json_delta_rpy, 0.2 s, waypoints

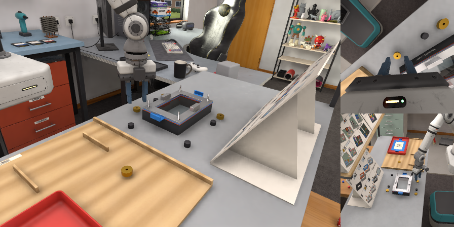R 446 300 48, 0 0 -100, 61 80 0, 38. Base. Camera 881 -238 369, -44 77 -47, 85 52 6

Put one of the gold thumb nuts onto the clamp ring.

{"arm": {"position": {"x": 0.1, "y": 0.0, "z": -4.2}, "rotation": {"roll": 0.0, "pitch": 0.0, "yaw": -0.2}}}
